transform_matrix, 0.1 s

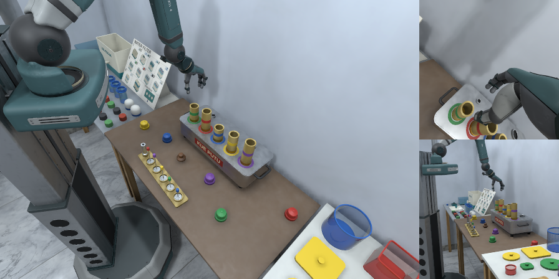R 458 291 312, 0 0 -100, 83 56 0, 59, tips 15 10 124, 24 84 125, 7 83 125. Camera 330 -589 900, 17 68 -72, 98 -18 6
matrix: -0.561 0.828 -0.002 0.458 0.828 0.561 0.002 0.291 0.003 -0.001 -1.000 0.312; gripper: 0.059; thumb: 0.015 0.010 0.124; index: 0.024 0.084 0.125; middle: 0.007 0.083 0.125

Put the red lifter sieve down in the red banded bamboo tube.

matrix: -0.565 0.825 -0.002 0.455 0.825 0.565 -0.003 0.288 -0.001 -0.003 -1.000 0.312; gripper: 0.055; thumb: 0.015 0.015 0.124; index: 0.024 0.079 0.125; middle: 0.007 0.079 0.125
